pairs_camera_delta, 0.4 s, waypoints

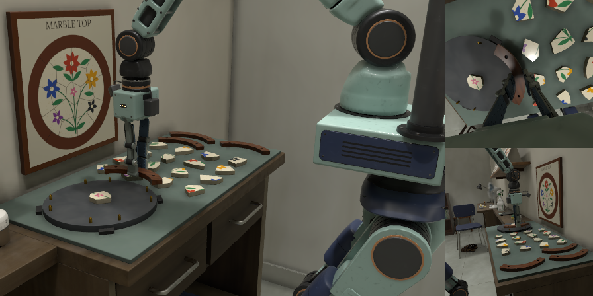R -199 40 1153, -4 95 31, 45 -26 85, 24. Base. Camera 468, 4 -95 -31

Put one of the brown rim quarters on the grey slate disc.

position x=-12 y=+6 z=-12 rotation rx=-0.2 ry=-0.1 rz=+0.3 grip=-10
